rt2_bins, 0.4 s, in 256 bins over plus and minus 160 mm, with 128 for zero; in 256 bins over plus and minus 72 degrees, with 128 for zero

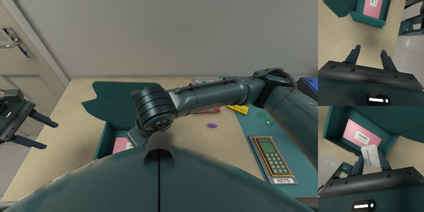R 276 33 145, 15 12 -98, 66 -75 1, 41. L 285 341 163, -1 -41 -91, -100 2 0, 60. Base. Head 0 52. Camera 104 0 536, 62 0 -79, 0 -100 0

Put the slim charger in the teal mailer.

0 127 130 128 128 129 129 164 128 128 128 128 128 128 116 128 128 128 128 128
